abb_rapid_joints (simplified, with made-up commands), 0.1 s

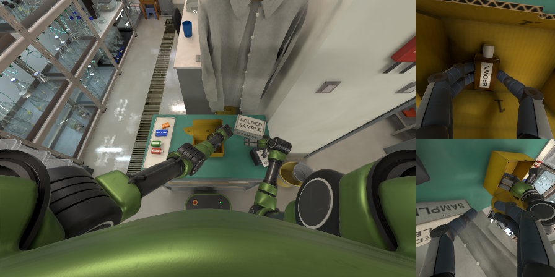R joints 24 -11 109 14 -68 -116, 478 -254 170, 40 65 -65, -34 76 55, 30, tips 0 -24 146, 12 23 147, -12 23 147. L joints -37 34 30 -31 -90 -43, 512 -32 25, 4 0 -100, -3 100 0, 35, tips 0 27 145, 12 -25 147, -12 -26 146. Torso joints 841. Base. Head 0 63. Camera 96 -2 967, 45 0 -89, 0 -100 0
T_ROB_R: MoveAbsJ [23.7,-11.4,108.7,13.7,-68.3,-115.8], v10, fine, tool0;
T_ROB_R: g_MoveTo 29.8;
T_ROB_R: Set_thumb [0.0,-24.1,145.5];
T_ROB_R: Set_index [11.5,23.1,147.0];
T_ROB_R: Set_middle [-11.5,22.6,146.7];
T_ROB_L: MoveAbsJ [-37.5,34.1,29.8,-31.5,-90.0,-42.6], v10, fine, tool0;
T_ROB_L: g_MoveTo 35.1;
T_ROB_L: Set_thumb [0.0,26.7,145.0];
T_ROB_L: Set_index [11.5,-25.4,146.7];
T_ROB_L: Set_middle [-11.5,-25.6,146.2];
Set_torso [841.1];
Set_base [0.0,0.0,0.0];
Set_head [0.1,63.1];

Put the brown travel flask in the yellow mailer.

T_ROB_R: g_MoveTo 30.0;
T_ROB_R: Set_thumb [0.0,-23.8,145.5];
T_ROB_R: Set_index [11.5,23.2,147.0];
T_ROB_R: Set_middle [-11.5,22.7,146.6];
T_ROB_L: MoveAbsJ [-37.5,33.8,29.9,-31.5,-89.9,-42.5], v20, fine, tool0;
T_ROB_L: g_MoveTo 21.7;
T_ROB_L: Set_thumb [0.0,27.8,145.0];
T_ROB_L: Set_index [11.5,-26.4,146.7];
T_ROB_L: Set_middle [-11.5,-26.6,146.2];
